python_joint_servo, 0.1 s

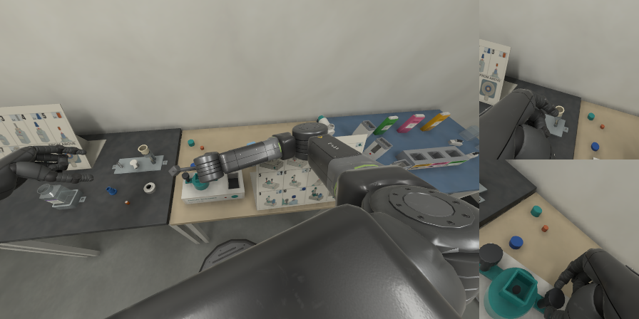R joints 60 25 -88 113 24 -97 100, 413 -55 129, 0 0 -100, 96 -26 0, 15, tips 16 26 124, 16 67 126, 6 45 63, -10 43 56, -22 41 51. L joints 9 84 -4 134 71 -44 81, 404 239 369, 18 -69 -70, -97 -25 0, 54, tips 16 0 125, 15 -93 126, 6 -44 74, -10 -40 66, -22 -39 59. Torso joints 368. Base. Head -23 54. Camera 60 -26 690, 53 -23 -81, -39 -92 0
right.servo_j([1.042, 0.441, -1.544, 1.966, 0.410, -1.698, 1.744])
right.gripper.move(0.015)
right.move_thumb(0.016, 0.026, 0.124)
right.move_index(0.016, 0.067, 0.126)
right.move_middle(0.006, 0.045, 0.063)
right.move_ring(-0.010, 0.043, 0.056)
right.move_little(-0.022, 0.041, 0.051)
left.servo_j([0.154, 1.472, -0.069, 2.330, 1.236, -0.767, 1.421])
left.gripper.move(0.054)
left.move_thumb(0.016, 0.000, 0.125)
left.move_index(0.015, -0.093, 0.126)
left.move_middle(0.006, -0.044, 0.074)
left.move_ring(-0.010, -0.040, 0.066)
left.move_little(-0.022, -0.039, 0.059)
torso.move(0.368)
base.move(0.000, 0.000, 0.000)
head.move(-0.400, 0.948)

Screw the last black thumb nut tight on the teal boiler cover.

right.servo_j([1.115, 0.588, -1.617, 2.029, 0.456, -1.327, 1.399])
right.gripper.move(0.017)
right.move_thumb(0.016, 0.024, 0.124)
right.move_index(0.016, 0.068, 0.126)
right.move_little(-0.021, 0.041, 0.052)
left.servo_j([0.161, 1.471, -0.071, 2.331, 1.238, -0.772, 1.421])
left.move_thumb(0.016, 0.001, 0.125)
left.move_ring(-0.010, -0.040, 0.065)
torso.move(0.367)
head.move(-0.400, 0.947)
